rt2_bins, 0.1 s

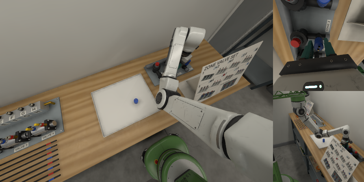R 722 -272 92, 0 0 -100, -98 -21 0, 38. Base. Head -28 68. Camera 492 168 629, 33 -18 -93, -47 -88 0

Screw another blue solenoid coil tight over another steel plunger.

0 128 128 128 128 128 128 255 128 128 128 128 128
